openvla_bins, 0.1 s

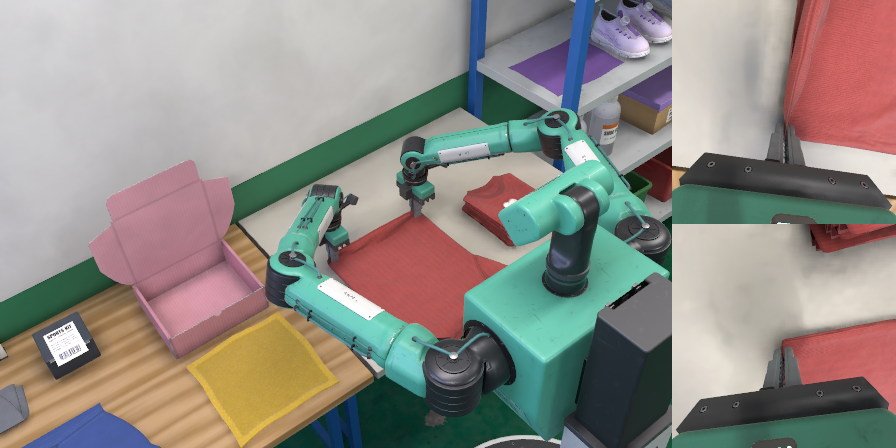R 225 -35 2097, 9 72 69, 58 53 -63, 4. L -7 87 2002, 9 72 69, 57 52 -63, 3. Base. Camera 2243, -9 -72 -69

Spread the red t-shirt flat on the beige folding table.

129 129 130 128 128 128 0 128 128 129 128 128 128 2 128 128 128
